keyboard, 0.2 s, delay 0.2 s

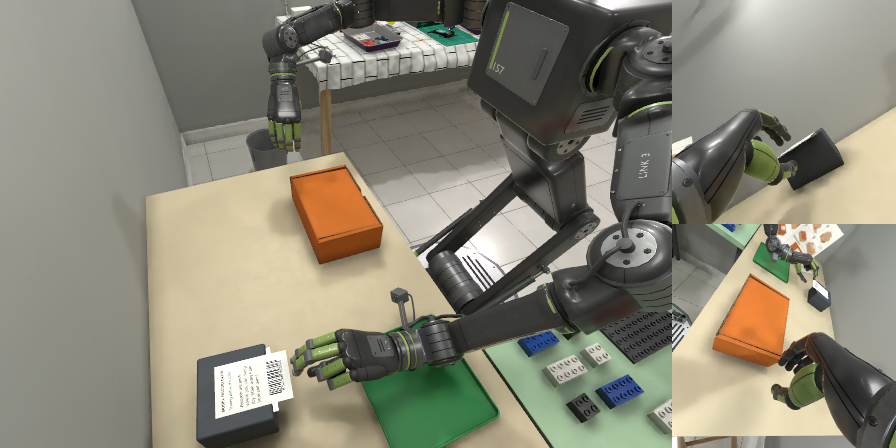R -101 492 751, -1 100 4, 10 4 -99, 30, tips 15 25 124, 21 70 126, 4 69 125, -13 70 122, -28 73 109. L -42 556 212, -85 47 -22, 46 88 11, 31, tips 15 -24 124, 23 -70 125, 6 -70 125, -10 -41 66, -21 -39 60. Base. Camera 1415, 0 73 69, 100 -1 0

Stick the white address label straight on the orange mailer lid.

L> a4 s1 x2 thumb 0 -2 0 index 0 2 0 middle 0 2 0
